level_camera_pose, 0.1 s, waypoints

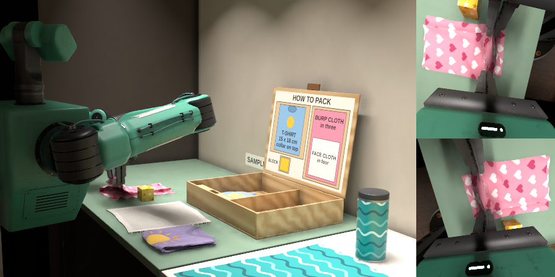R -303 431 1798, -5 97 24, 87 -7 49, 5. L -352 429 1886, 21 95 -24, -88 7 -47, 2. Base. Camera 493, 0 15 99, 100 0 0
R424608700495597524587493549005 L412607722521595476412507453002 B500500500

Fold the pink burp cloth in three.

R425605700497597525587490549004 L414604722523595477412510453001
